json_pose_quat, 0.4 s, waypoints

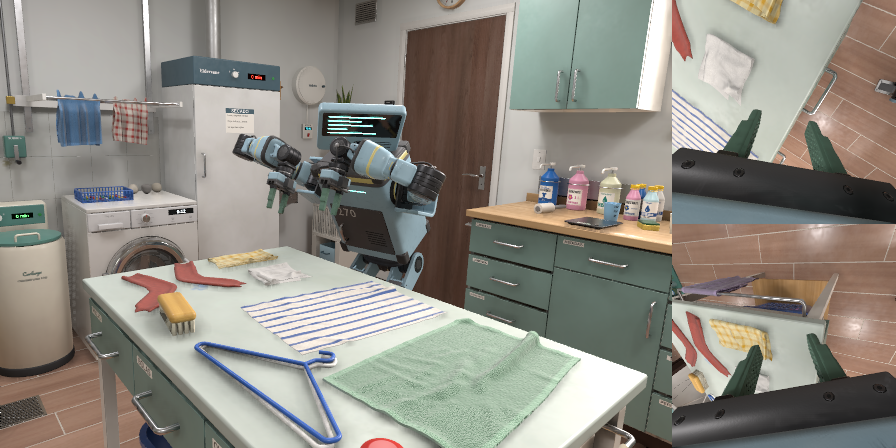R 456 -125 1001, 42 8 -90, -91 -1 -42, 55. L 479 145 1032, 35 2 -94, -94 0 -35, 55. Base. Camera 1705 1141 1300, -77 -61 -20, -62 78 3
{"right": {"position": [0.456, -0.125, 1.001], "rotation": [0.180, -0.698, 0.682, -0.124], "gripper": 0.055}, "left": {"position": [0.479, 0.145, 1.032], "rotation": [0.132, -0.696, 0.696, -0.120], "gripper": 0.055}, "base": [0.000, 0.000, 0.000]}

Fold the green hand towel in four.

{"right": {"position": [0.456, -0.124, 1.001]}, "left": {"position": [0.478, 0.145, 1.032], "rotation": [0.132, -0.696, 0.696, -0.121]}, "base": [0.011, 0.049, -0.094]}
